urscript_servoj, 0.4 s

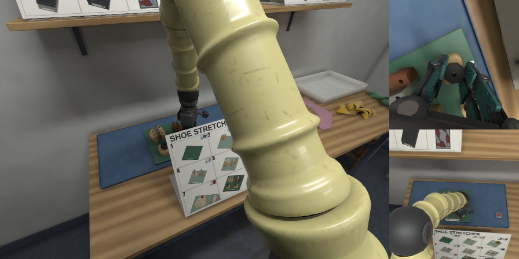R joints 139 -2 -17 111 24 -32 105, 681 -350 79, 0 0 -100, -67 74 0, 31. Torso joints 579. Base. Head -31 39. Camera 123 -45 639, 66 -40 -63, -51 -86 0
servoj([2.4335, -0.0432, -0.2956, 1.9436, 0.4276, -0.5620, 1.8363])
rq_move(185)
set_torso([0.579])
set_base([0.000, 0.000, 0.0000])
set_head([-0.5397, 0.6860])

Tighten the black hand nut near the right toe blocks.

servoj([2.4342, -0.0418, -0.2936, 1.9419, 0.4233, -0.5629, 1.8312])
rq_move(156)
